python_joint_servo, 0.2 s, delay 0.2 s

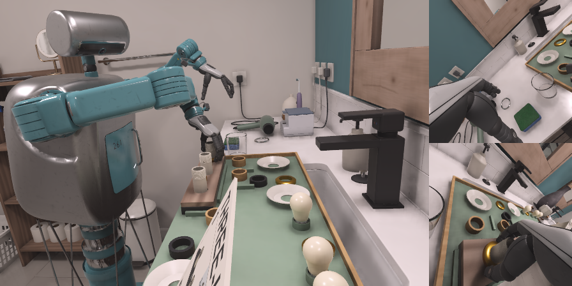R joints 108 -11 -100 92 78 -109 145, 426 53 65, -2 0 -100, 70 -72 -2, 52, tips 15 11 124, 24 79 125, 7 79 125. L joints 124 81 -83 129 -95 87 -132, 428 333 227, 0 0 -100, -100 0 0, 96, tips 15 12 123, 21 -106 124, 4 -106 125. Torso joints 254. Base. Camera 567 -836 368, -14 95 -28, 99 11 -9
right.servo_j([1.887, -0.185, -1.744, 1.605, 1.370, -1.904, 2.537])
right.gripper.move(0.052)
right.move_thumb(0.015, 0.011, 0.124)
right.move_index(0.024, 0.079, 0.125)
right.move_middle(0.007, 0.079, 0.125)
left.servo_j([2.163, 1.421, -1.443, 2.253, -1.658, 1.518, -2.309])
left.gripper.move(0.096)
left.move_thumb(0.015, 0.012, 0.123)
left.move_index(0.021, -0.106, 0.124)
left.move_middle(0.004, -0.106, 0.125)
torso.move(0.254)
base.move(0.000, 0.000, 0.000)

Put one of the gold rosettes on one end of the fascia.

right.servo_j([1.910, -0.178, -1.716, 1.609, 1.386, -1.923, 2.524])
right.gripper.move(0.059)
right.move_thumb(0.015, 0.008, 0.124)
right.move_index(0.024, 0.083, 0.125)
right.move_middle(0.007, 0.083, 0.125)
